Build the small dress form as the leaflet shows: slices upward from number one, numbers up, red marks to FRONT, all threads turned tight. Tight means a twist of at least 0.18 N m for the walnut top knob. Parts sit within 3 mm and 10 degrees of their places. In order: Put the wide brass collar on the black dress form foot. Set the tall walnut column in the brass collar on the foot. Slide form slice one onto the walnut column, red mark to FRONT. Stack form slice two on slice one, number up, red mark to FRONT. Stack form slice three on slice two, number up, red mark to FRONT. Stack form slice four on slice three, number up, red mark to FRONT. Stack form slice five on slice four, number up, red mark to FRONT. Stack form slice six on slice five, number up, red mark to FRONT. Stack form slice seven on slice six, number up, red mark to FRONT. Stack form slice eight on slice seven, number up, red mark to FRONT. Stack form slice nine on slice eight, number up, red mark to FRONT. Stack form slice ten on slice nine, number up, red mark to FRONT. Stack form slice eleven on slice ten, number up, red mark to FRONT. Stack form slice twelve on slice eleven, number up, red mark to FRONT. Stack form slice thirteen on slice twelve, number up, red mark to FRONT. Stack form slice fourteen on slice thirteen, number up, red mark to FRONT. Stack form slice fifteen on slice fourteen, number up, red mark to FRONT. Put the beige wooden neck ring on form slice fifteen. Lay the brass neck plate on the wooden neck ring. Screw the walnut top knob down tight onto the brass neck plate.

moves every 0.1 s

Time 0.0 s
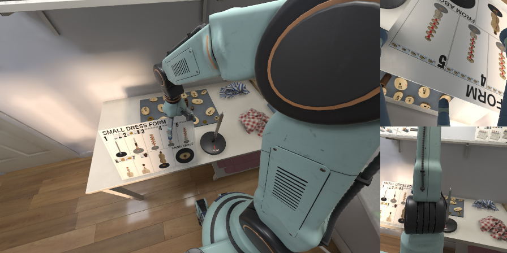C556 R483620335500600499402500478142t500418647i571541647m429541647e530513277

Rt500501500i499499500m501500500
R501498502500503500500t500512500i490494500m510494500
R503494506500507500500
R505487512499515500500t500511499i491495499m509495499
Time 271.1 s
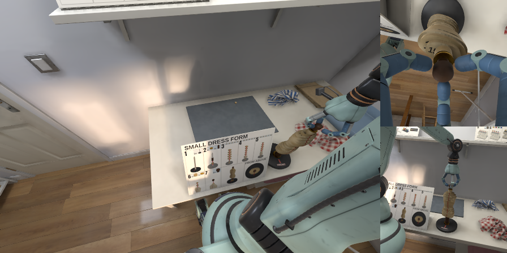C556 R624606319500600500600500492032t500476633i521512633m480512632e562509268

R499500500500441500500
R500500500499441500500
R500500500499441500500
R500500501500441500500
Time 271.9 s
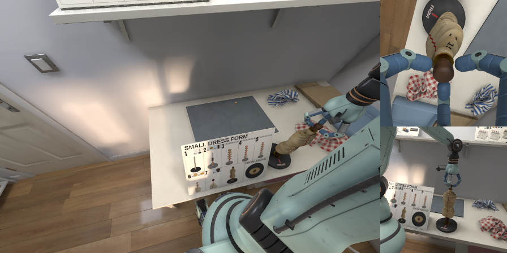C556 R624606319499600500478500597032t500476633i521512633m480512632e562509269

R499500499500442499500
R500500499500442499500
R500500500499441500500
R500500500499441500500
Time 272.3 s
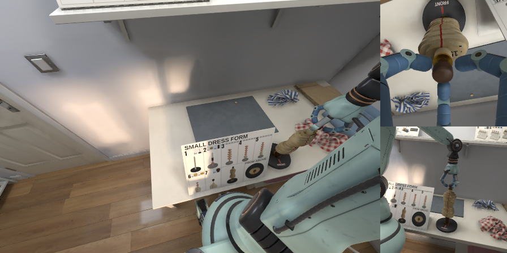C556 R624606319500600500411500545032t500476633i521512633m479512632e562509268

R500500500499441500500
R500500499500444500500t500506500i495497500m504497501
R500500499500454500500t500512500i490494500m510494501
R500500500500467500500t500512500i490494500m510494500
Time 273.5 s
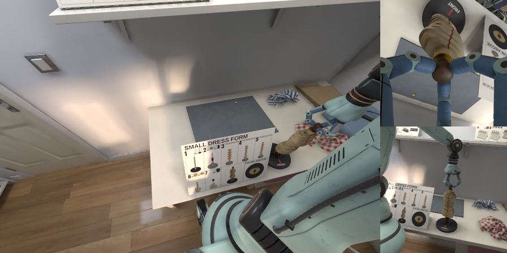C556 R624606319500600500401500486021t500481632i515508632m484510632e562509268

R499500500500549500500
R500500500500554500500t500505497i495497497m505495496
R500500500501555500500t500506497m506495496
R500500500501554500500i494496496m507495495
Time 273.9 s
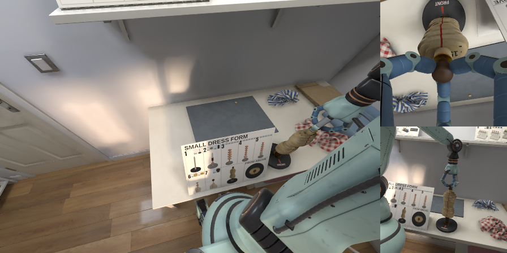C556 R624606319500600500421500561020t500481632i515508632m484509632e562509268

R500500500500554500500t500507496i493496496m507494495
R500500500500554500500
R501500500501555500500
R501500499501555500500
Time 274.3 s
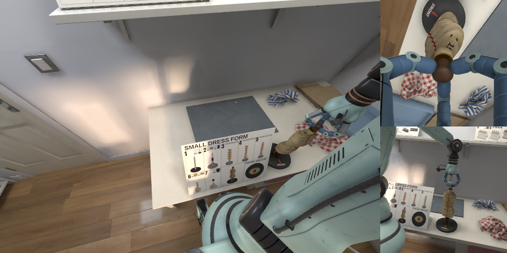C556 R624606319500600500491500600020t500481632i515509632m484510632e562509269

R501500499500554500500
R501500499500554500500
R501500499501554500500
R501500499501555500500
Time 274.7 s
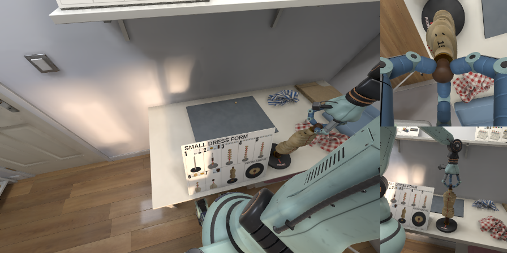C556 R624606319500600500566500575020t500482632i515509632m484510632e562509269

R501500499501555500500
R500500498500554500500
R500500498500554500500
R500500498501555500500
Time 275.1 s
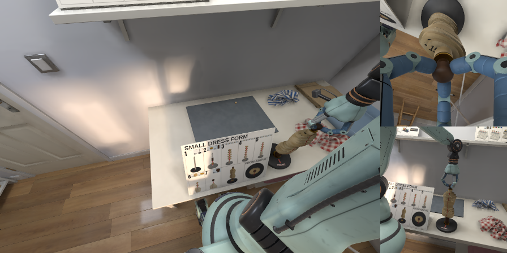C556 R624607319500600500600500503020t500482632i515509632m485510632e562509268

R500500498501556500500
R500500498501554500500
R500500499500554500500
R499500498500554501500
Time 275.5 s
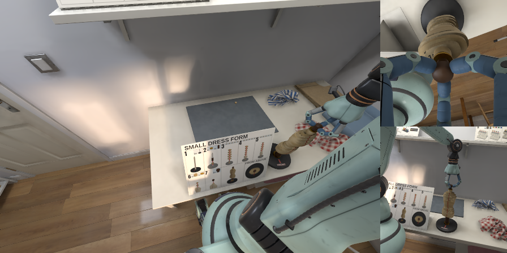C556 R624607319500600500571500429020t500481632i515508632m485510632e562509268

R499500498501554500500
R499500499501555500500m506493495
R499500499501554500500
R499500499500554500500
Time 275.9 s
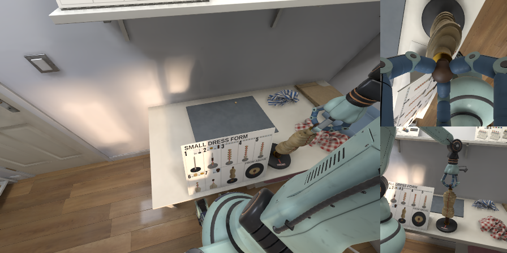C556 R624607319500600500497500400020t500481632i515508632m485509632e562509268

R499500499500553500500t500505497i495497497m504495496
R499500500500544500500t500502499i498499499m502498499
R499500500501532500500t500499500i501501500m499501500
R499500500501517500500t500497500i503502500m497502500
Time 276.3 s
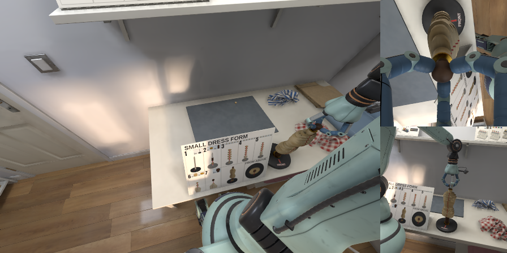C556 R624607319500600500443500418022t500479633i516508632m484510632e561509268

R500500500500505500500t500496500i504502500m496502500
R500500500i503502500
Ri503502500
R500500500500498500500
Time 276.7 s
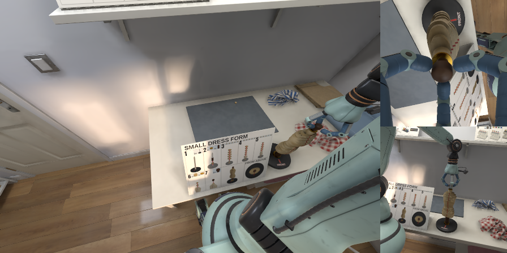C556 R624607319500600500442500419030t500476632i520511632m481511632e561509268

R500500500500488500500m499501500
R500500500500476500500
R501500500500463500500
R501500500499452500500i500501501
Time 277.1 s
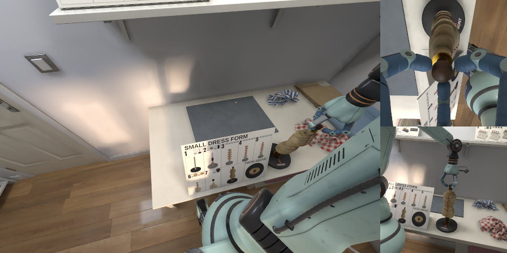C556 R624607319500600500472500404031t500476632i521511632m480512632e562509268

R500500500499447500500
R500500500500445500500
R500500500500446500500
R501500500500446500500
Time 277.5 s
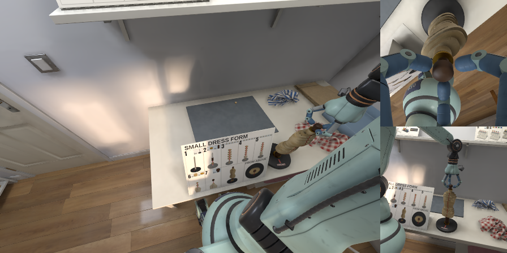C556 R624607319500600500550500414032t500476632i521512633m480512632e562509268

R501500500500446500500
R500500500499445500500
R500500501499446500500
R500500501500446500500
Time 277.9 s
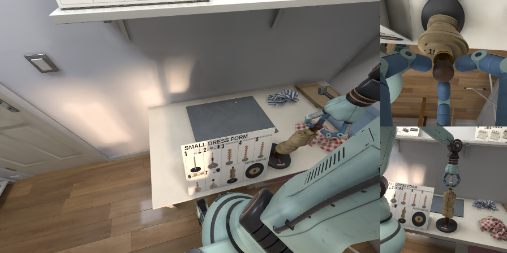C556 R624607319500600500599500487032t500476632i521512633m480512632e562509269

R500500500500445500500
R500500500500446500500
R500500501499446500500
R500500501499446500500
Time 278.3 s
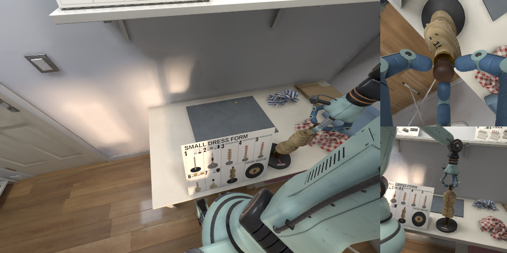C556 R624607319500600500577500564032t500476632i521512633m480512632e562509269

R499500500500445500500
R499500500500446500500
R499500500500446500500
R500500500499445500500
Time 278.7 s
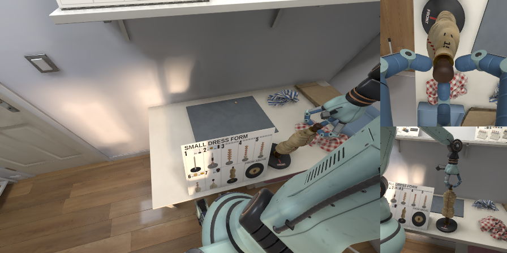C556 R624607319499600500507500600032t500476632i521512633m480512632e562509269

R500500500499445499500
R500500500500445499500
R499500499500445500500
R500500499499446500500
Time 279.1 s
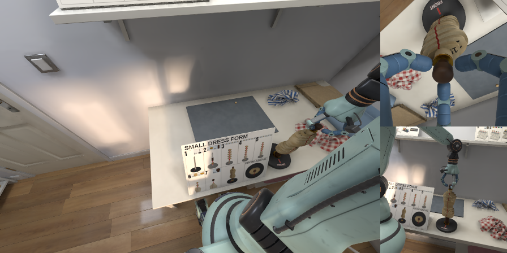C556 R624607319500600500439500580032t500476632i521512633m480512632e562509268

R500500500499445500500
R500500500499445500500
R500500500500446500500
R500500500500448500500t500506500i495497500m504497501
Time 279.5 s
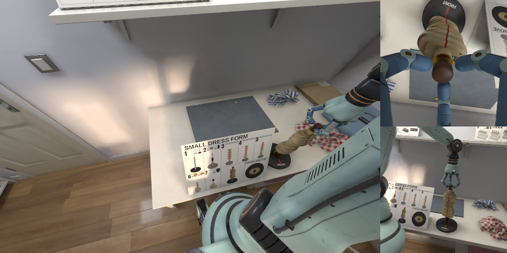C556 R624607319500600500400500500032t500476632i521512633m480512632e562509269

R500500499500456500500t500512500i489494500m510494501
R500500499500469500500t500512500i490494500m510494500
R499500500500484500500t500499499i500500498m500500498
Rt500500496i498498495m504497494
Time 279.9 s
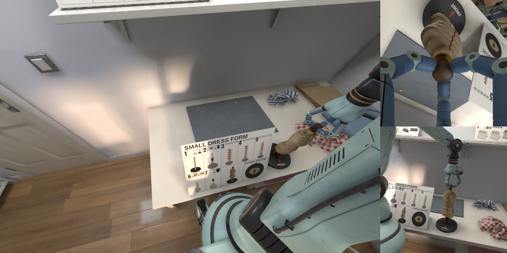C556 R624606319500600500408500462022t500480634i515509633m483510634e562509268

Rt500504494i495496493m507495492
Rt500505496i495497496m506496495
R500499500500502500500t500503498i498499499m503498498
R500499500500511500500
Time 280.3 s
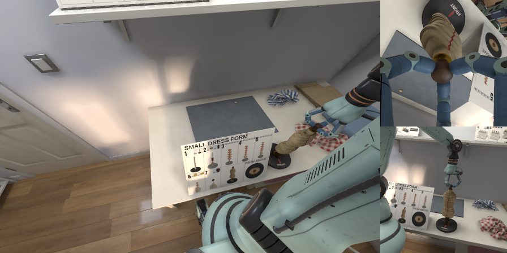C556 R624607319500600500406500465021t500480632i515508631m484509631e562509268

R500499500500523500500
R500499500500538500500
R500499500500549500500
R500500500500553500500t500504498i497499498m504496497
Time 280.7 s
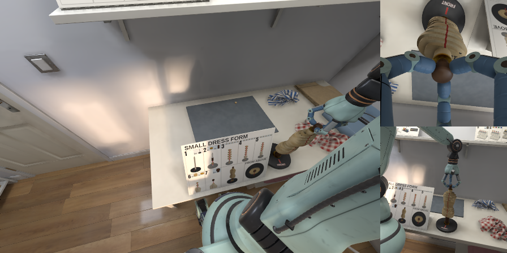C556 R624607319500600500403500525021t500480631i515508631m484510631e562509268

R500500500501555500500i496498498m505495497
R500500500501554500500t500505497i495498497m506495496
R500500500500554500500
R501500500500554500500
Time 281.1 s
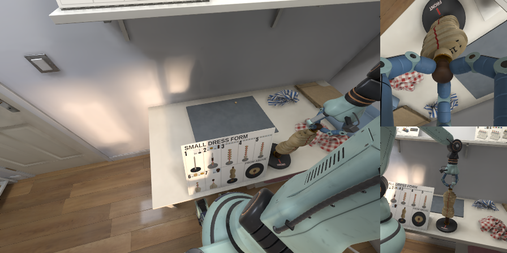C556 R624607319500600500452500588021t500481631i515508631m484510631e562509268

R501500500500555500500m505494496
R501499500501554500500
R501500499501555500500
R501500499501555500500
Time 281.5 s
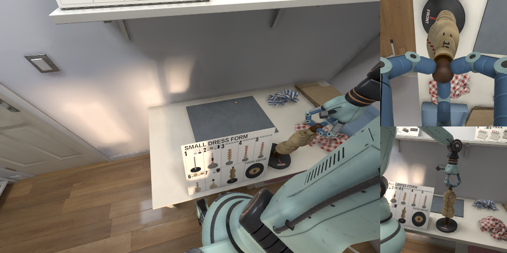C556 R624607319500600500531500595021t500481631i515508631m484510631e562509268

R501500499500555501500
R501500499501555501500
R501500499501554500500
R500500498500554500500
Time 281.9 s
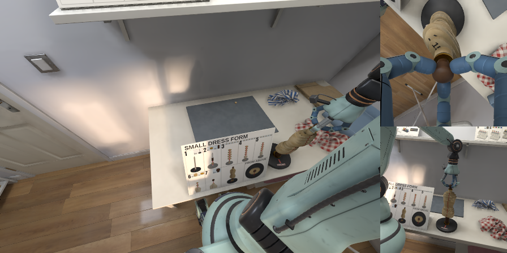C556 R624607319500600500585500552021t500481631i516508631m484510631e562509269

R500500499500555500500
R500500499501554500500
R500499498501555500500
R500500498500554500500
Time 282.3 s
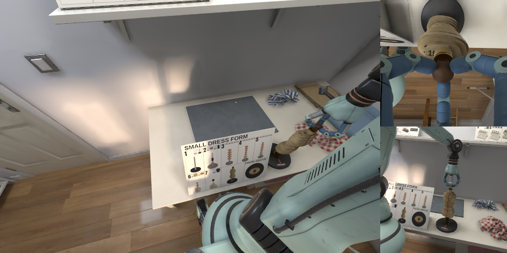C556 R624607319500600500593500462021t500481631i516508631m484509631e562509268

R500500499500554500500
R499500499501553500500
R499500499501555500500i493499497
R499500499501555500500
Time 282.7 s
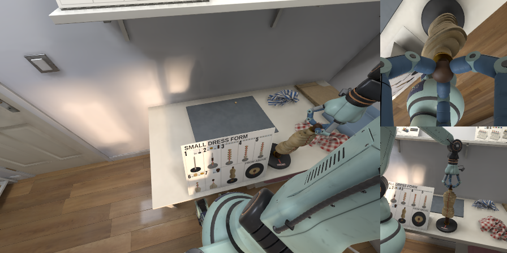C556 R624607319500600500536500407021t500481631i516508631m484509631e562509268

R499500499500555500500
R499500499500554500500
R499500499501552500500t500504498i495499498m503496498
R499500499501543500500t500501499i499499499m501499499
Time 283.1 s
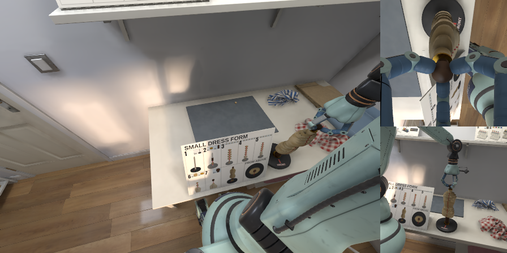C556 R624607319500600500468500405021t500480631i515508631m484508631e562509268

R499500500500532500500t500499500i501500500m499501500
R499500500500517500500t500497500i503502500m497502500
R500500500t500497500i503502500m497502500
hold
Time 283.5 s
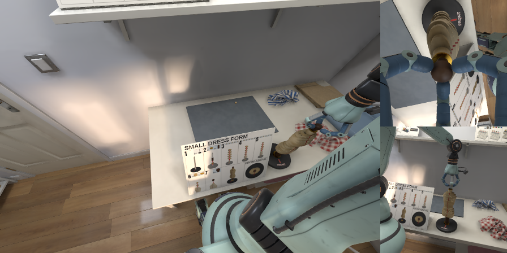C556 R624607319500600500441500419026t500477632i518509631m482510631e562509268

Ri502501500
R500500500500498500500i502501501m499501501
R500500500500489500500t500500501i502502501m499501501
R500500500500477500500
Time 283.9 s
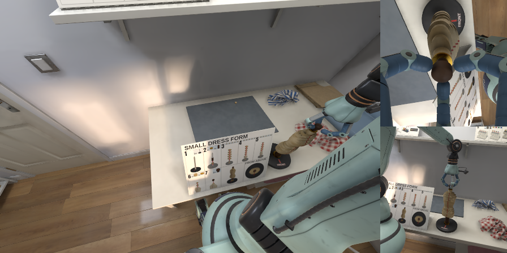C556 R624607319500600500451500413030t500476632i520511632m480511632e562509268

R500500500499462500500t500500501m499501501
R501500500499451500500
R501500500500447500500
R500500500500446500500
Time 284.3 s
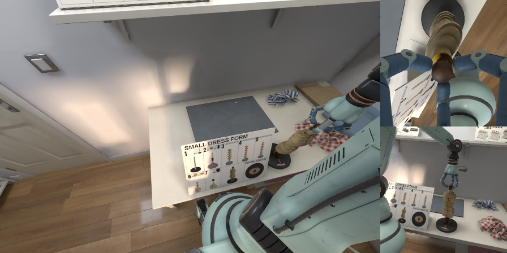C556 R624607319500600500522500402031t500476633i520512632m480512633e562509268

R500500500500446500500
R500500500500446500500
R501500500500446500500
R500500501499446500500
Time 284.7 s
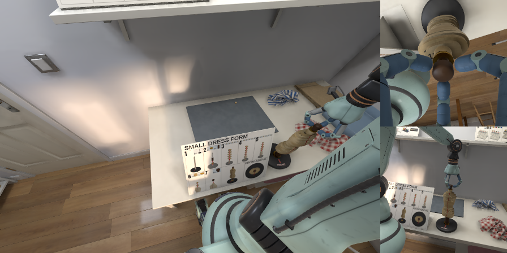C556 R624607319500600500586500448031t500476633i520512632m480512633e562509268

R500500501499446500500
R500500501500445500500
R500500500500446500500
R500500500500446500500
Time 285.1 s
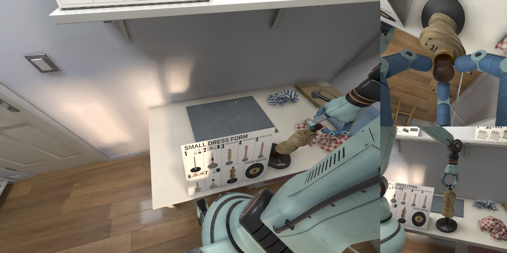C556 R624607319500600500596500527031t500476633i520512632m480512633e562509269

R500500500500446500500
R500500500499445500500
R500500500499446499500
R499500501500447500500
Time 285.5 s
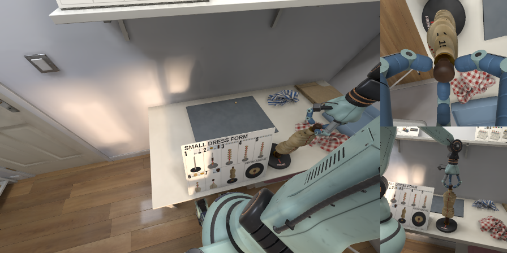C556 R624607319500600500554500584031t500476633i520512632m480512633e562509269

R499499500500447500500
R500500500499445500500
R500500500499445500500
R500500500500446500500
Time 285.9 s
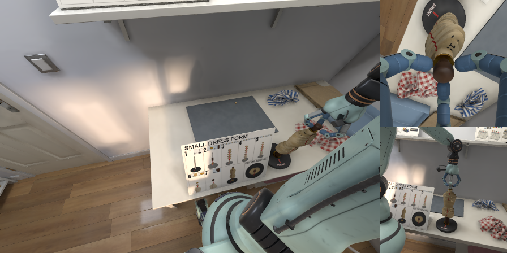C556 R624607319500600500466500594031t500476633i520512632m480512633e562509269

R499500500500446500500
R499500500499446500500
R500500500499446499500
R500500499500446500500
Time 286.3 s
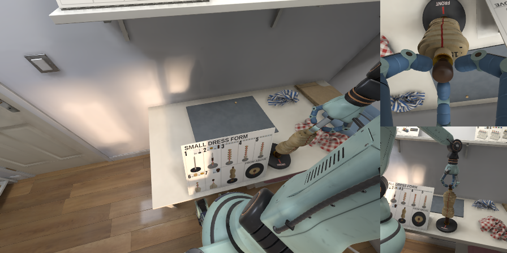C556 R624607319500600500408500540031t500476633i520512632m480512633e562509269

R500500499500445500500
R500500499500447500500t500507500i495497500m505497500
R500500500500458500500t500513500i490494500m510494500
R500500500500469500500i490494500m510494500
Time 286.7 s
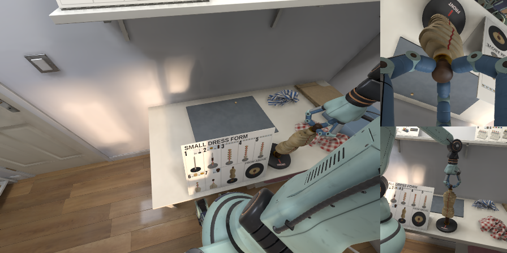C556 R624607319500600500404500471021t500482634i515509633m483510634e562509268

R499500500500483500500t500499498i500500499m501499498
Rt500501495i498499496m504497494
R499502500t500504493i495497493m508495491
Rt500506495i495497495m507496494
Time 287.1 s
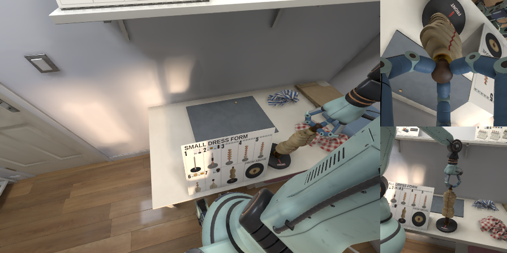C556 R624607319500600500407500462021t500480632i515508631m484509631e562509268

R500499500500502500500t500508497i494497497m508495496
R500499500500511500500
R500499500500523500500
R499500500500537500500
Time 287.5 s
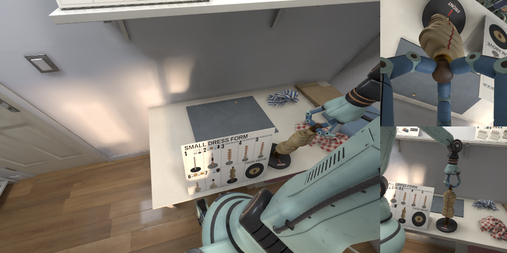C556 R624607319500600500401500486020t500481633i515508631m485510632e562509268

R499500500500547500500
R499500500500552500500
R500500500500554500500
R500500500501554500500t500507496m507493495
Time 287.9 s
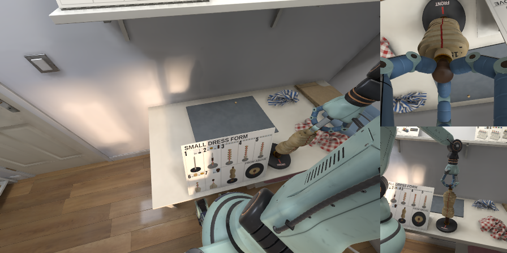C556 R624607319500600500414500551020t500482633i515508631m485510632e562509269

R500500500501554500500
R500500500500553500500
R500500500500554500500
R501500500501554500500
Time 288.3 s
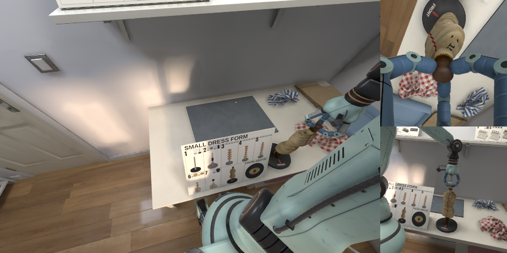C556 R624607319500600500487500599020t500482632i515509631m484510632e562509269

R501500500501554500500
R501500499500554500500
R501500499500553500500
R501500499501553500500
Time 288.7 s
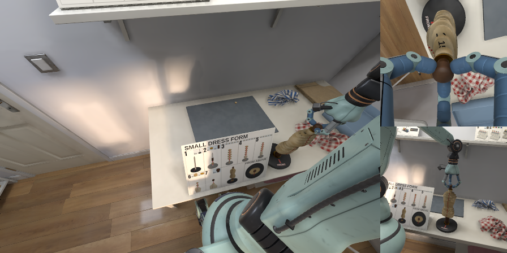C556 R624607319500600500563500578020t500482632i515509632m485510632e562509269

R500500499501554500500
R500500499501554500500
R501500499501552500500
R500500499500543500500
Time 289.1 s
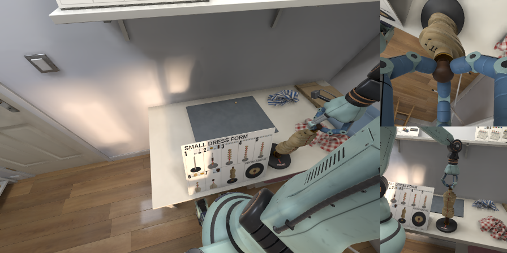C556 R624607319500600500598500519020t500482632i516508632m485510632e562509269

R500500499500530500500
R500500499500517500500
hold
Rm506492494
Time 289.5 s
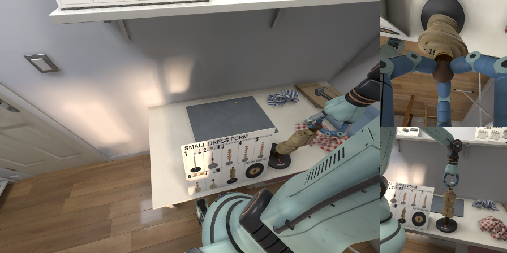C556 R624607319500600500600500490020t500482632i516508632m485509632e562509269

hold
Rt500508495i490495494m508491493
R500501499t500513491i484492489m515487487
R500502499t500516489i481490485m518486483
R500503499
R500503499
hold
R500503499500501501500t500515490m518486484
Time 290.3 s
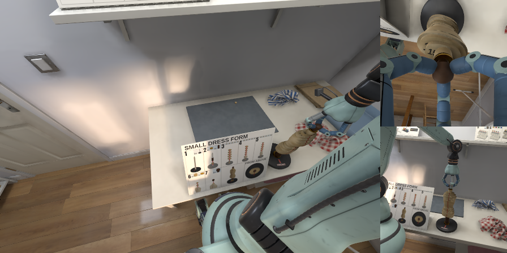C556 R624607319500600500600500490019t500482632i516508631m485509632e562509269

R500503499500506501500
R500503499500512500500
R500502499500515500500
R500503499500516500500
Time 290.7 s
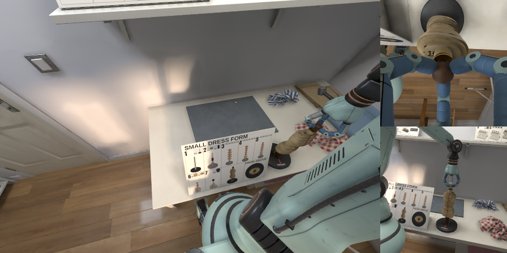C556 R625607319500600500596500472019t500482632i516508631m485509631e562509269

R500503499500515501500
R500503499500515501500
R500503499500516500500
R500502499500516500500
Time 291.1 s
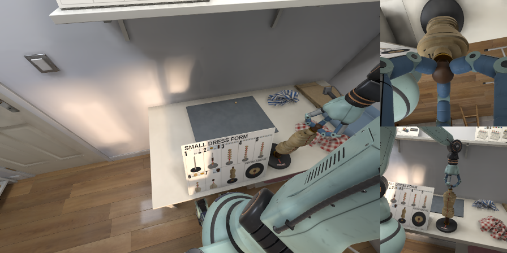C556 R625607319501600501587500450019t500482632i516508631m485509631e562509269

R500502499500516501500
R500503499500515501500
R500503499500509500500
hold
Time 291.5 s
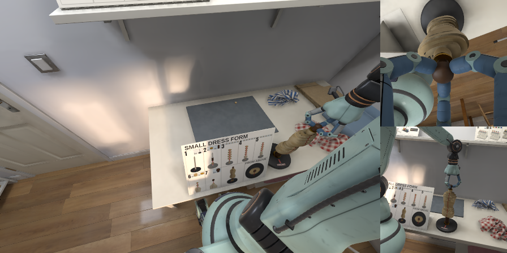C556 R625607319501600501577500436019t500482632i516508631m485509631e562509269

hold
R500503499499501501500
R500503499500506501500
R500503500500512501500i480492486m517485484
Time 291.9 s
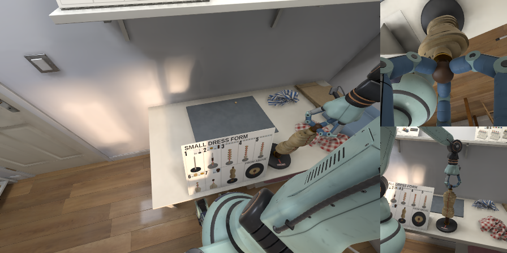C556 R625607319500600501572500431019t500482632i516507631m486509631e562509269

R500503500500516500500
R500503499500516500500
R500502499500516501500
R500503499500517501500
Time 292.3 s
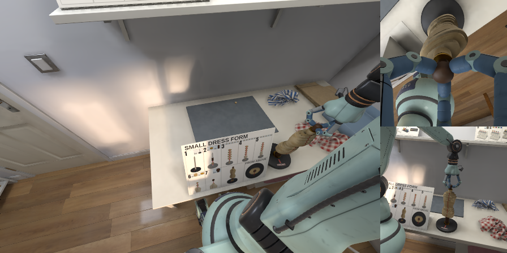C556 R624607319500600500554500416019t500482632i516507631m486509631e562509268

R500503499500517501500
R500503500500515501500
R501503500500510500500
Ri478494486m515483484
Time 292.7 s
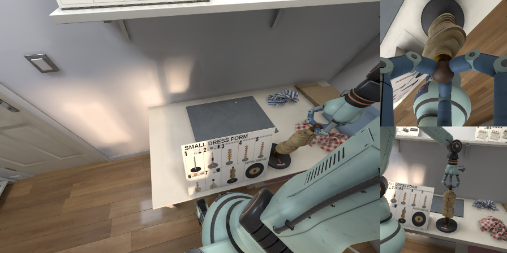C556 R624607319501600500539500408019t500482632i517506631m487510631e562509269

hold
hold
R501500500500500500500
hold
hold
